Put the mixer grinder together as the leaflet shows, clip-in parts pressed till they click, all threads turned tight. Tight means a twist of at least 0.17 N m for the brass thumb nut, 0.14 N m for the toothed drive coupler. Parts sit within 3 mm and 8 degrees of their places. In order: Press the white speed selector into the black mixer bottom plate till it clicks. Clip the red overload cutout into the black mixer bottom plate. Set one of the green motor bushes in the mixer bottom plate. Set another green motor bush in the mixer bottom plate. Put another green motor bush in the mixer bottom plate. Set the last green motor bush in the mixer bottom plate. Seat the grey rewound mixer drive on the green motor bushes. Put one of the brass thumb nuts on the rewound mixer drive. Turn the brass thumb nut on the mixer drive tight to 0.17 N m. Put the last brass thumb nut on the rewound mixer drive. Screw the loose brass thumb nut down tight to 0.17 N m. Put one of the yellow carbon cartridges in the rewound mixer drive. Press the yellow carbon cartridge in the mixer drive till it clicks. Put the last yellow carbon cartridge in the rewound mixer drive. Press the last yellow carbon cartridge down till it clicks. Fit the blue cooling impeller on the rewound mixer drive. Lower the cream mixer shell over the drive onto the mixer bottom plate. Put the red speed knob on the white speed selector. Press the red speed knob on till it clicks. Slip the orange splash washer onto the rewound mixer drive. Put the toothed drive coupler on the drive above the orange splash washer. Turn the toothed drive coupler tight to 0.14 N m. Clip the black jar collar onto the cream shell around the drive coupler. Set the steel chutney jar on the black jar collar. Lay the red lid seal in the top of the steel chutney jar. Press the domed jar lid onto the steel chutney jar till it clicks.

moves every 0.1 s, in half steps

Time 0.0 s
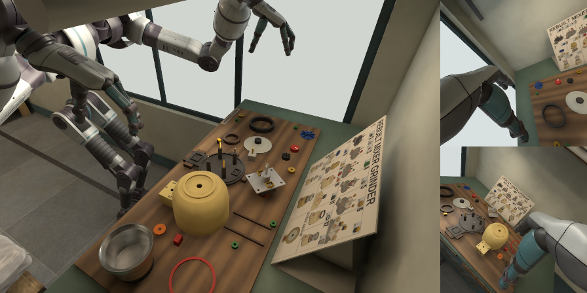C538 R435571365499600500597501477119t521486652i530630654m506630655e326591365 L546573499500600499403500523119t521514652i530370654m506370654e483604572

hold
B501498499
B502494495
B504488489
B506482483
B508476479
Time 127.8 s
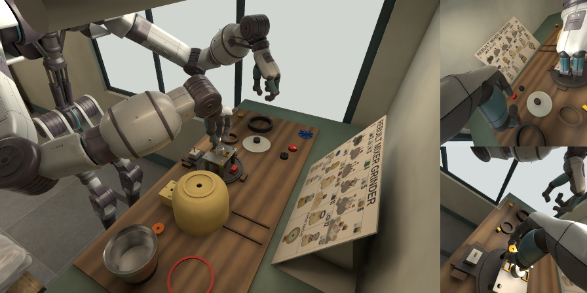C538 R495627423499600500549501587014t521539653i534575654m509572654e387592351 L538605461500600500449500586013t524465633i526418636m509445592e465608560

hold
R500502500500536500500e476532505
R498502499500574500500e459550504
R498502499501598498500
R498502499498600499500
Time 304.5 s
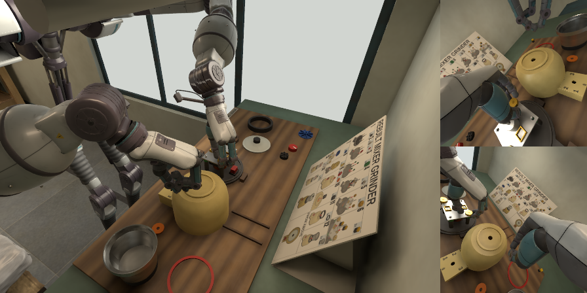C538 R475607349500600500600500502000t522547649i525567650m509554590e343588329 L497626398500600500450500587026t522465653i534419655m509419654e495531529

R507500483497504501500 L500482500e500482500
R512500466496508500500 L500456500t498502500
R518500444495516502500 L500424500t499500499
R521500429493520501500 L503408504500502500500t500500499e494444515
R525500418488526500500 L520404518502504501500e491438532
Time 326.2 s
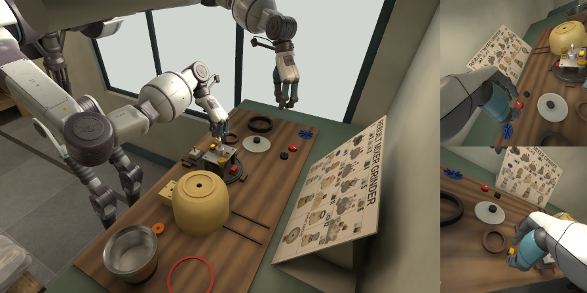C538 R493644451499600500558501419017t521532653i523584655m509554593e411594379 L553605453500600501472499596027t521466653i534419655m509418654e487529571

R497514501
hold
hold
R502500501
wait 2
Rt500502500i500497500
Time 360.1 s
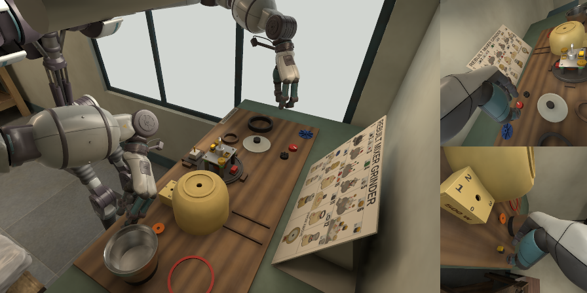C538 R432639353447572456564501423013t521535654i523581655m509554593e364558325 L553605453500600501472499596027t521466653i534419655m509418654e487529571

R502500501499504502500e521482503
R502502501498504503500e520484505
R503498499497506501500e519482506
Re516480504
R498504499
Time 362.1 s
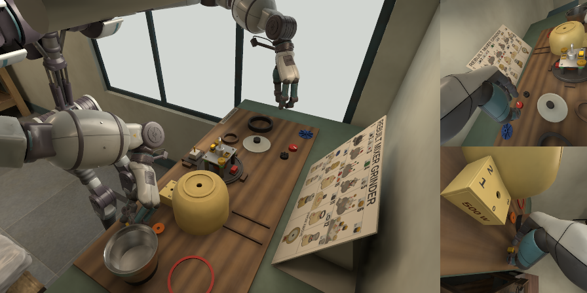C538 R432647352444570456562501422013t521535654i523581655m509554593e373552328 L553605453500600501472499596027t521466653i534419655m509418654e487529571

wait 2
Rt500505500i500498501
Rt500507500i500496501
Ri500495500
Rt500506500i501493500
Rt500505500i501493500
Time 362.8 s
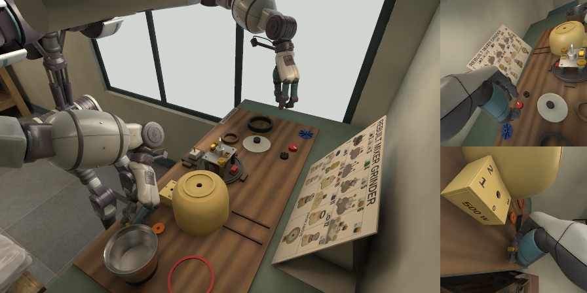C538 R432647352444570456562501422003t521542654i524576655m509554593e373552328 L553605453500600501472499596027t521466653i534419655m509418654e487529571

Rt500505500i501494500
Rt500501499i500497499
Rt501506498i501494498m500500498
Rt501510496i501490496m500499496
Rt501513496i502488496
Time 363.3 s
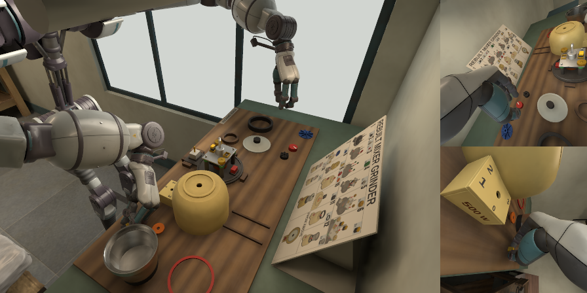C538 R432647352444570456562501422000t521544653i524572655m509554591e373552328 L553605453500600501472499596027t521466653i534419655m509418654e487529571

R500492500m500500496
R500476500m500500496
R500466500504502493500m500500496
R497472496513508480500m500500496
R494482494521510471500e429488472
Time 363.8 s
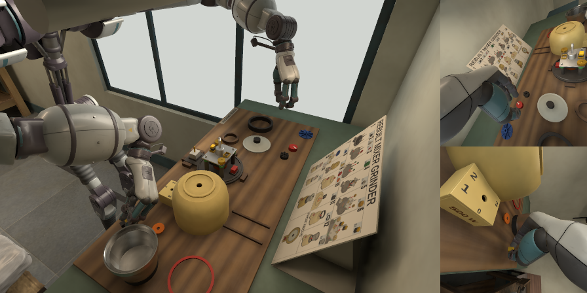C538 R432642353447575460561501421000t520545653i524572655m509554585e369550325 L553605453500600501472499596027t521466653i534419655m509418654e487529571

R491488491526512466500t503512496m500500496e418490470
R492488493525512464500e414492473
R491492495525512464500m500500496e411500475
R494490494522512464500e411498478
R492492493522512464500t502511497m500501498
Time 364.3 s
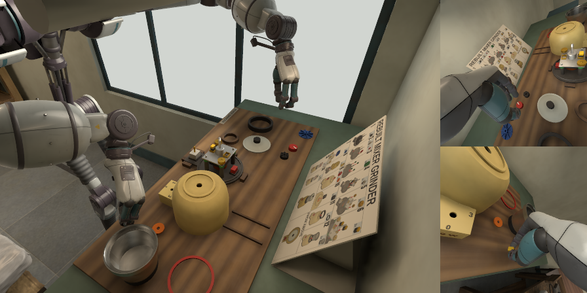C538 R431641352470594482553501415000t521545653i524572655m509554580e348548319 L553605453500600501472499596027t521466653i534419655m509418654e487529571

R490494494520512463500
R490494494521512462500
R490496494520512461500
R488498493519512462500
R488500493519512462500
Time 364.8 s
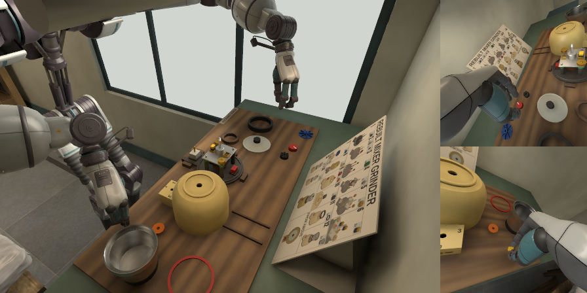C538 R430640351500600501544500410000t521545653i524572655m509555579e325550316 L553605453500600501472499596027t521466653i534419655m509418654e487529571

R487500495517512461500
R487502495516512459500e419500505
R489504496516512459500
R489506496515512460500
R488508498515512460500
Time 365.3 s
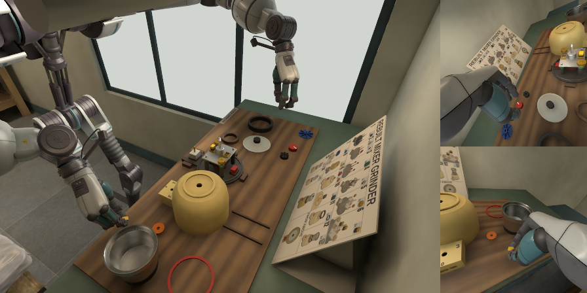C538 R429640351534593513534500406000t521545653i524572655m509555579e306551318 L553605453500600501472499596027t521466653i534419655m509418654e487529571

R488510498514512459500
R488512498512512458500
R491514500511510460500
R494518499510508466500
R497516498506506476500
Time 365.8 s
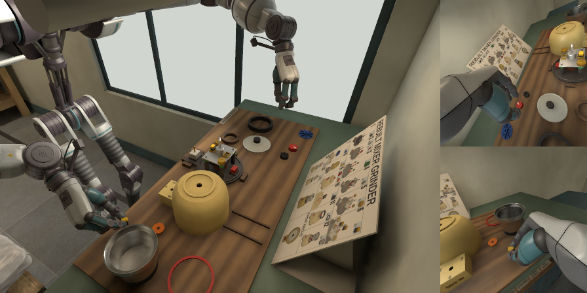C538 R428642351563575517525501403000t521545653i524572655m509555579e295554320 L553605453500600501472499596027t521466653i534419655m509418654e487529571

R498510499502504488500
R500504500
hold
hold
hold
R501508498503500499500
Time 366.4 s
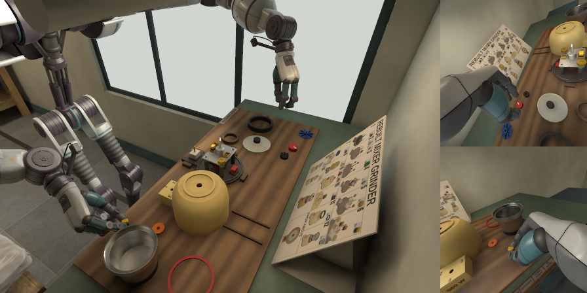C538 R428643351568572517524500403000t521545653i524572655m509555579e294555321 L553605453500600501472499596027t521466653i534419655m509418654e487529571

R499516497505500498500
R498518499
R500514500t504511497m500501500
R500510500
R500508500
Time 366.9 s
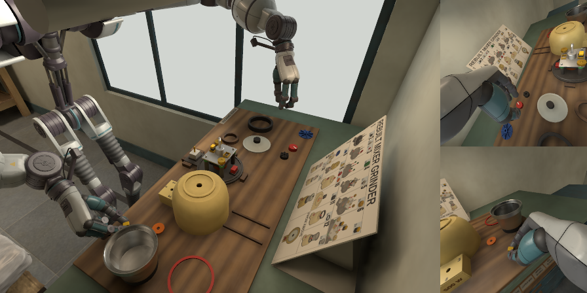C538 R428646350568571518524502403000t522545653i524572655m509556579e295557321 L553605453500600501472499596027t521466653i534419655m509418654e487529571

hold
hold
hold
R500502500
hold
R500502500t501512496
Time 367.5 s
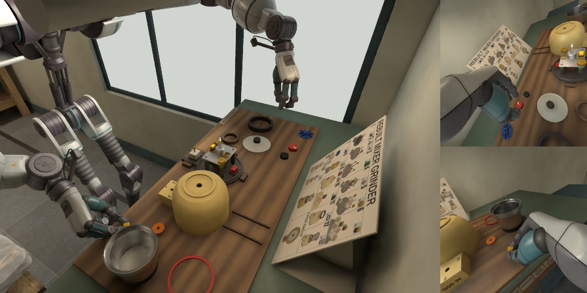C538 R428647350568571518524502403000t523545653i524572655m509556579e295557321 L553605453500600501472499596027t521466653i534419655m509418654e487529571

hold
R500502500
hold
hold
Rt501506498i501494498
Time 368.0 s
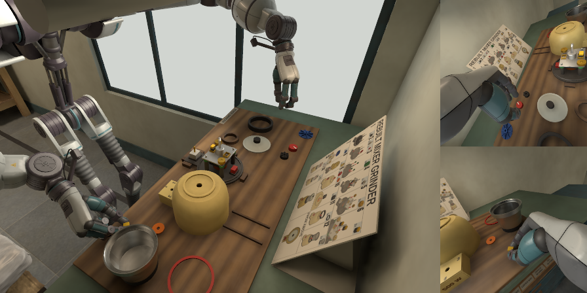C538 R428647350568571518524502403000t522545653i524572655m509556579e295557321 L553605453500600501472499596027t521466653i534419655m509418654e487529571

Rt500500501i500499500
Rt500499500i500501500
hold
Rt500500499i500501500
Rt500499500i500501500
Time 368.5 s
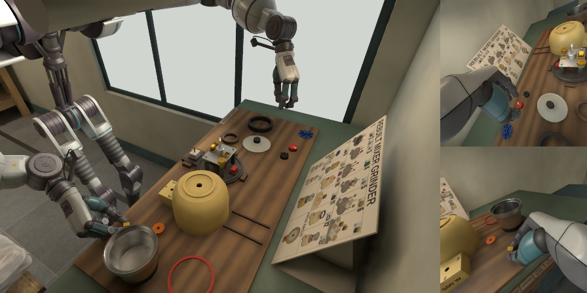C538 R428647350568571518524502403002t522543653i524573655m509556579e295557321 L553605453500600501472499596027t521466653i534419655m509418654e487529571

Rt500495500i499505500m500500501
Rt500490500i499509500m500501504
Rt500492500i499507500m500499508
Rt499496500m500499505
Rm500499508
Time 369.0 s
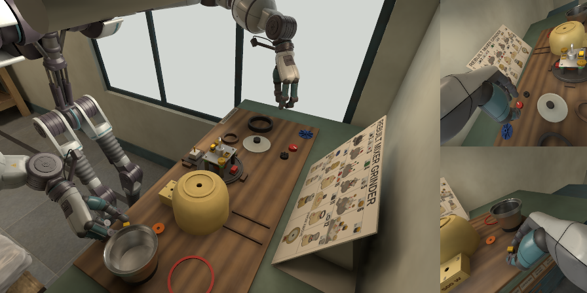C538 R428647350568571518524502403014t522534653i523581655m509555585e295557321 L553605453500600501472499596027t521466653i534419655m509418654e487529571

hold
R500486500m500499505
R500464500m499500502
R501450498499488506500m499500502
R504454497496468516500e469452501
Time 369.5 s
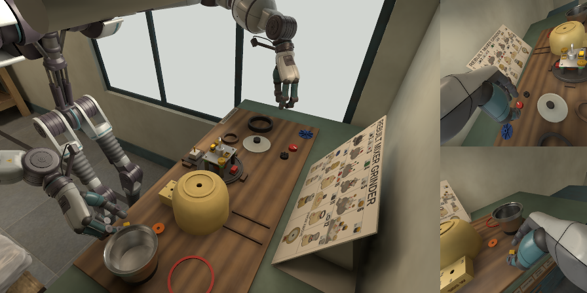C538 R428642350567572520526503403014t521534653i523582655m508554592e292554321 L553605453500600501472499596027t521466653i534419655m509418654e487529571

R507464495490450522500m500500501
R508474493486442524500
R509484496486440524500
R509484496483442522500
R510484499482442520500
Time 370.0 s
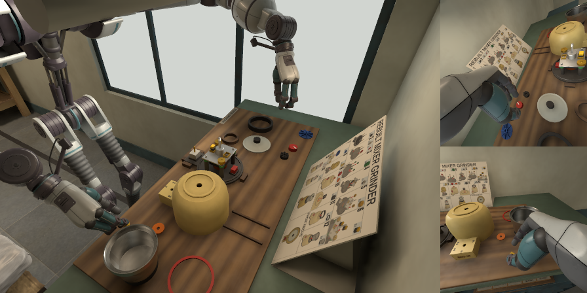C538 R428637350541584535562502422014t521534653i523582655m508554593e288545321 L553605453500600501472499596027t521466653i534419655m509418654e487529571

R509486500479442518500
R509486500478440515500e530476492
R508488502473438515500e534472489
R510486503471436511500
R508490507469432510500
